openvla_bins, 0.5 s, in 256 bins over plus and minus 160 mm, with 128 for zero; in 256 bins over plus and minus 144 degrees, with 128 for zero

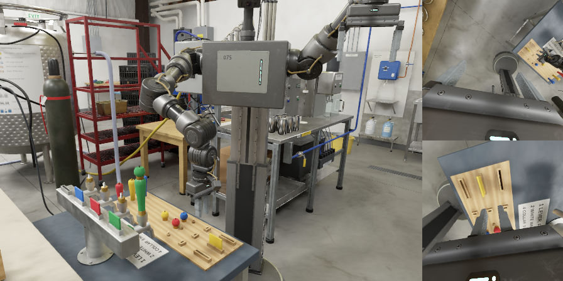R -31 247 1013, -2 96 27, -69 18 -70, 24. L 392 -213 743, -1 97 26, -95 -9 30, 110. Base. Camera 655, 1 -97 -26

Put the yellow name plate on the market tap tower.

159 173 135 128 128 128 56 128 128 128 128 128 128 255 128 128 128
